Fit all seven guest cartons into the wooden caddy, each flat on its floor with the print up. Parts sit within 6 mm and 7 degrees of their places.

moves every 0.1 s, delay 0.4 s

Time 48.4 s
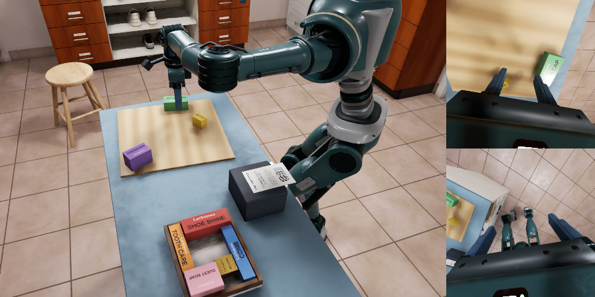C540 R527601577501600500548500588110e585561621 L465656494500600499487501599057e496590427

L498507504
L500503501
hold
hold
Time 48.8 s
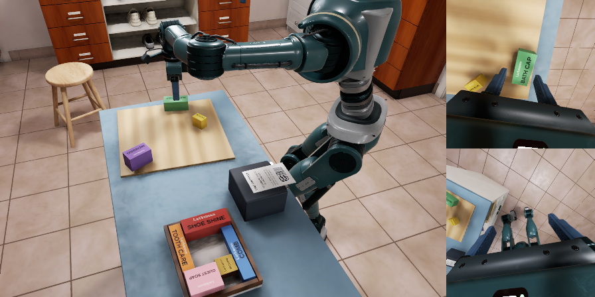C540 R527601577501600500548500588110e585561621 L462660505500600500488500599057e491592437

L499506500
L498512500500501500492
L498514500
L499512500500500500500
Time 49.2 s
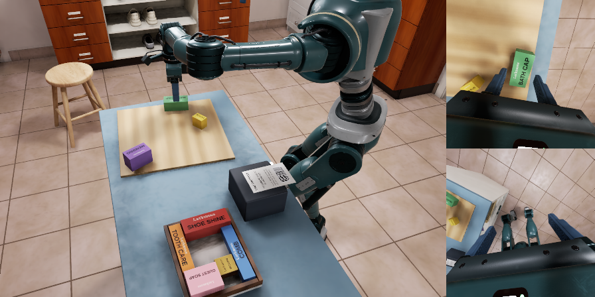C540 R527601577501600500548500588110e585561621 L462660506500600500489500599057e491592438

L500507500
hold
hold
L500500500500500500487
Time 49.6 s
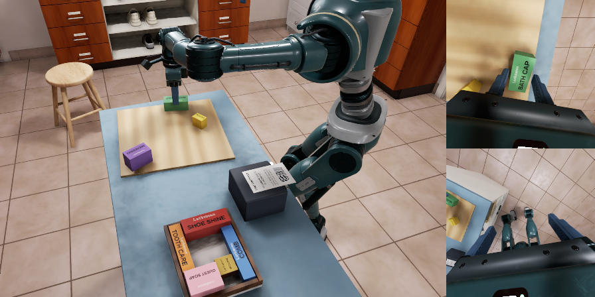C540 R527601577501600500548500588110e585561621 L462665506500600500489500599049e491594439

hold
hold
hold
hold
L500500500500500500494
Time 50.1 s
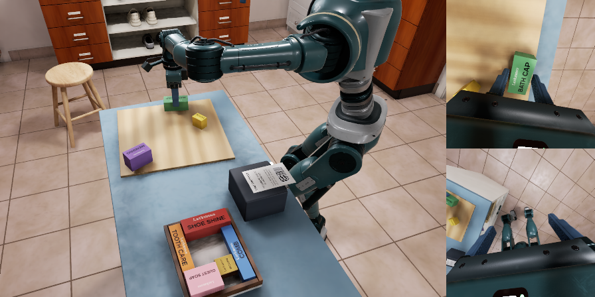C540 R527601577501600500548500588110e585561621 L462666506500600500489500599040e490594439

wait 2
L500490500500501500492
L501479497500502500500e502489496
L502468487500505500500e506485486
L505465474500508500500
L507470460500511500500
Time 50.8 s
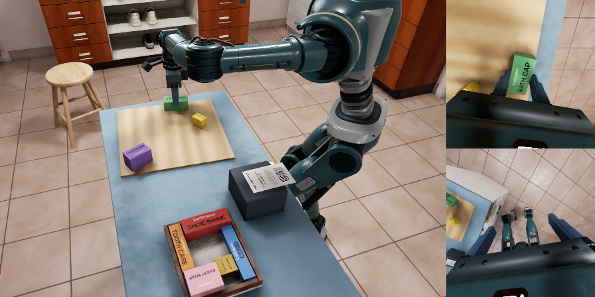C540 R527601577501600500548500588110e585561621 L462665506500600500490500599039e491594438

L510481450500512499500
L510489445500513499500
L511493444499514500500
L511496444499514500500
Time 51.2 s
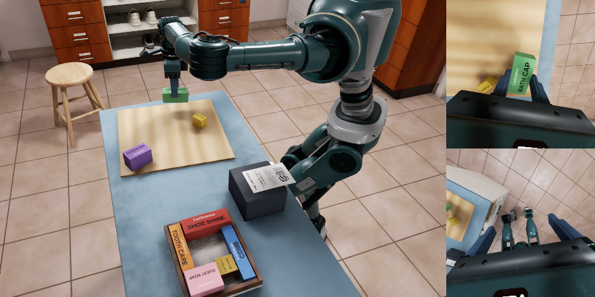C540 R527601577501600500548500588110e585561621 L463653498499600500498500600039e493589432

L510499444499514500500
L510500444500515500500
L510500444500516500500
L510500444499516500500
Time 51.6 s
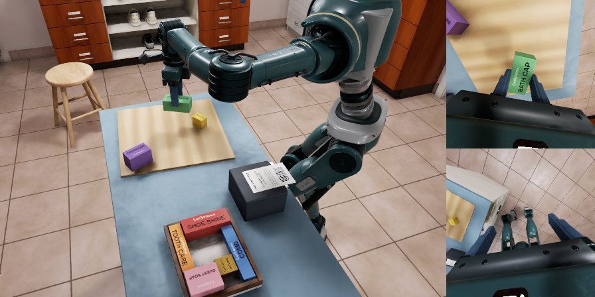C540 R527601577501600500548500588110e585561621 L468648472499600500520500598038e508592409

L511500444499516500500
L510501444499516500500
L510501444499516500500e538516485
L510500444499516500500
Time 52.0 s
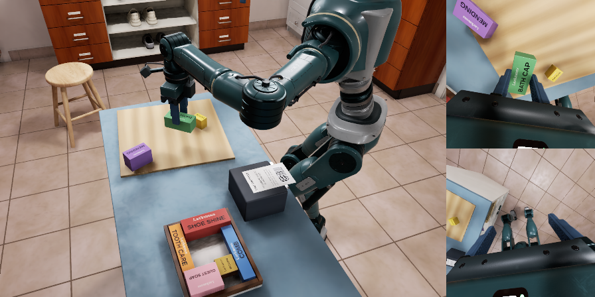C540 R527601577501600500548500588110e585561621 L472648452499600501539499592038e521596398

L510500444500516500500
L510500443499516499500
L511500444499516499500e528509495
L511500444499515500500
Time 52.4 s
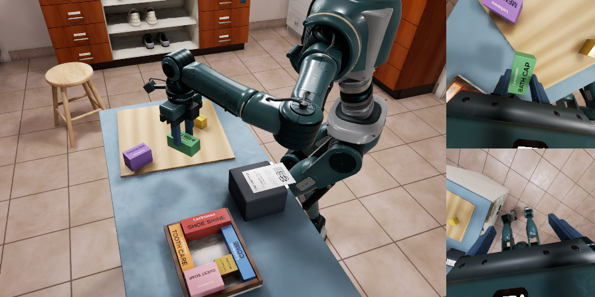C540 R527601577501600500548500588110e585561621 L477648425499600500561500579038e541604388

L510501444500515500500e521499497
L510501444499514500500e518493497
L510502444499514500500e514494498
L510503444499513500500e509498499
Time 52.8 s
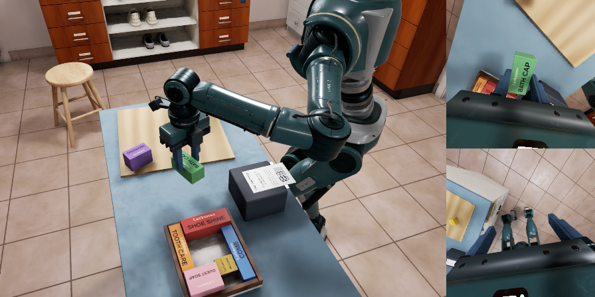C540 R527601577501600500548500588110e585561621 L481648401500600500577500563038e553608385

L509504444499512500500e505500500
L509506449499511500500
L507508458500509500500
L505511472499506500500
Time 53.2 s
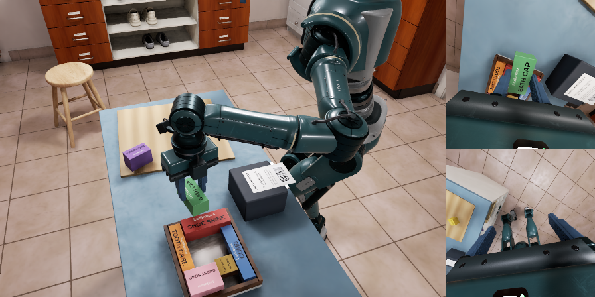C540 R527601577501600500548500588110e585561621 L486649377500600501588499547038e559606384

L502512485
hold
L500502499
hold
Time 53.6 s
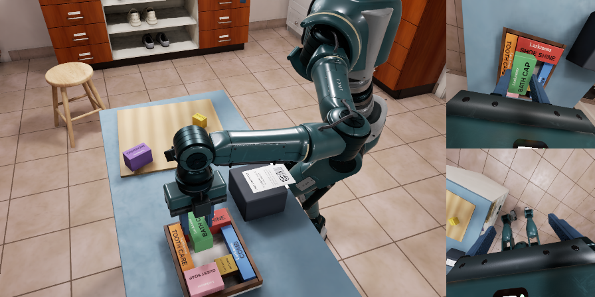C540 R527601577501600500548500588110e585561621 L489651360500600501593499536038e559605384

hold
L500503501501500500500
L500505501
L500505501
L500505500
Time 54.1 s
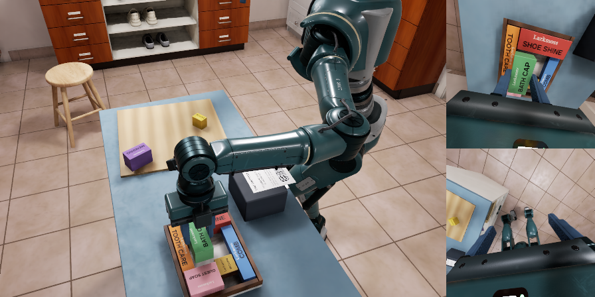C540 R527601577501600500548500588110e585561621 L489654358500600500594500534039e559605384

L500506500
L500508500
L500511500e501506501
L500513500
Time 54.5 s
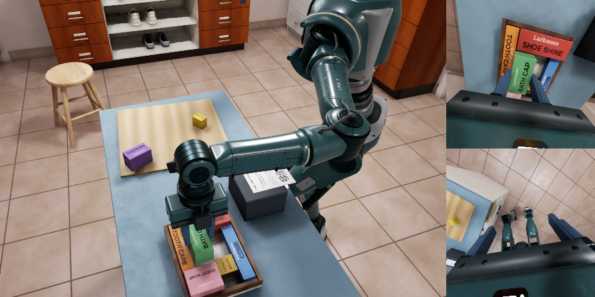C540 R527601577501600500548500588110e585561621 L490656358500600501594500534039e559605384

L500513500
L500512500
L500508500
L500505500
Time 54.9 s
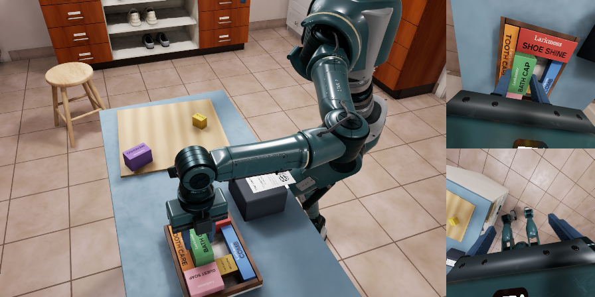C540 R527601577501600500548500588110e585561621 L489660358500600501594500534039e559607385

L499504500
L499503500
hold
hold
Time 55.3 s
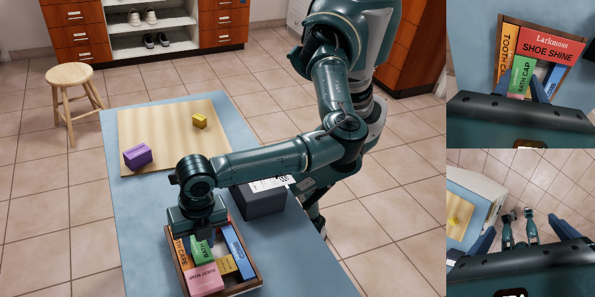C540 R527601577501600500548500588110e585561621 L490664358500600501594499534039e559607385

L500501500500500500510
hold
hold
hold
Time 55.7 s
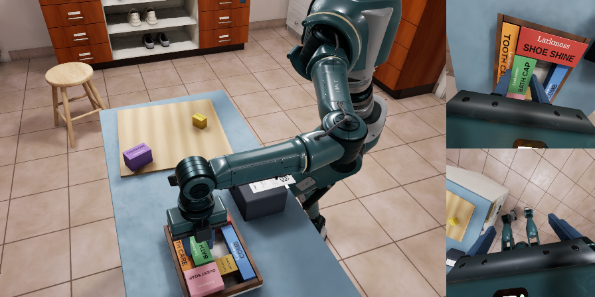C540 R527601577501600500548500588110e585561621 L489665358500600501594499535039e559607385

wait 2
L500491500
L500482503
L499478517500498500500
L499480532500496500497e509502500
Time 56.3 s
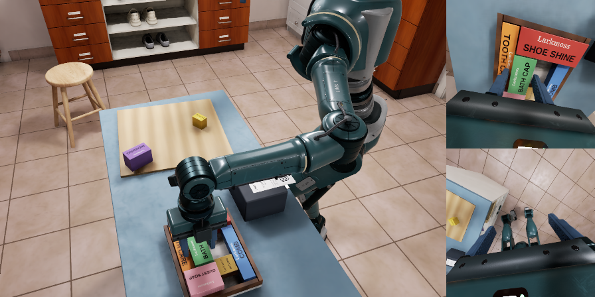C540 R527601577501600500548500588110e585561621 L489665358500600501594499535049e559607385

L498486545500494500500e508504500
L498492551501494500500e506503500
L497496554501494500500e502502500
L498497555501493500500e499501500
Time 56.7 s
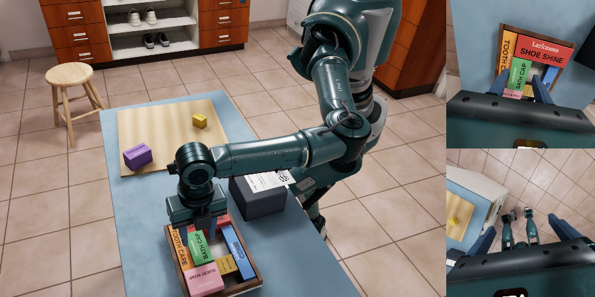C540 R527601577501600500548500588110e585561621 L489657365500600500593500537046e561606384

L498498556501493500500e495500500
L498499555501493499496e489501501
L497500555501492499500e485501501
L496500555501492500500
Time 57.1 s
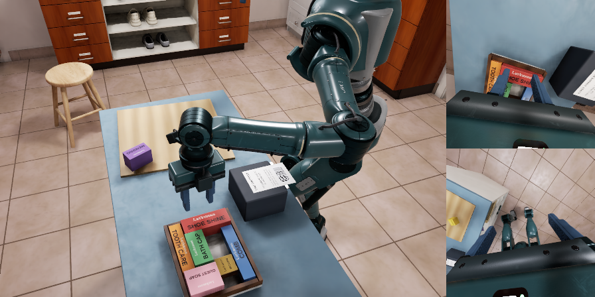C540 R527601577501600500548500588110e585561621 L488655387500600500589500546046e563607384

L497501555500493500500
L498500555500493500500
L498500554501492500500e471496505
L498500554501492500500
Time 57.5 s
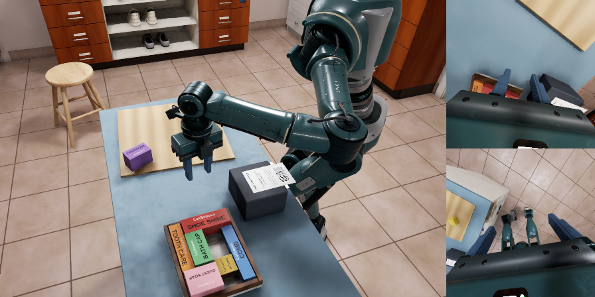C540 R527601577501600500548500588110e585561621 L487654410500600500583500555042e557607385

L497499554501492500500
L498500555501493500500
L497501555501493500500
L497502554500493500500
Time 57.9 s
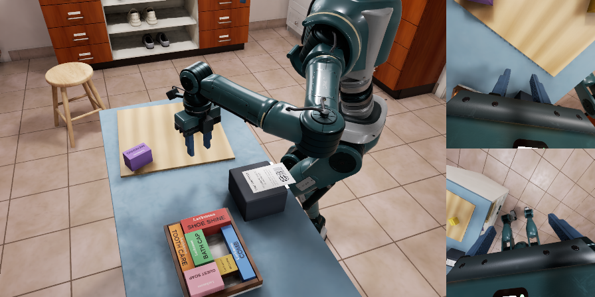C540 R527601577501600500548500588110e585561621 L486654433500600500577500564042e544604387

L497503553500493500500
L498504553501494500500
L498506547501495500500
L498508539500496500500
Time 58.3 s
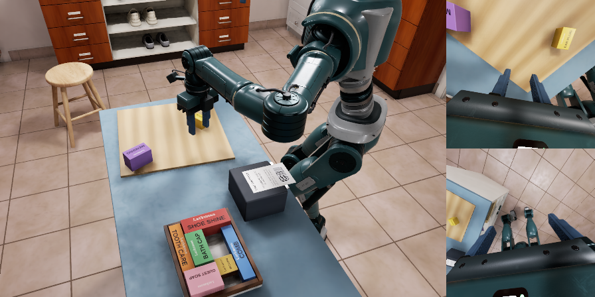C540 R527601577501600500548500588110e585561621 L485655454500600500571500571042e531600391

L499511525500497500500
L500511513
L500507504
hold
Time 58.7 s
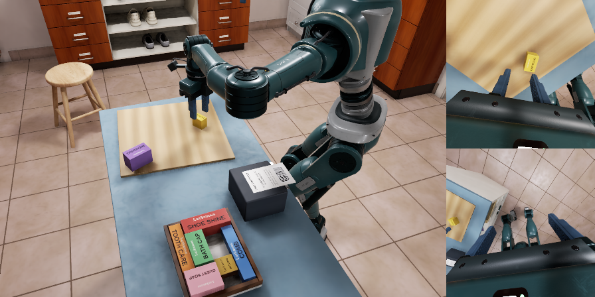C540 R527601577501600500548500588110e585561621 L483657476500600500564500577042e510594407

hold
hold
L499504500501501500500
L498509500
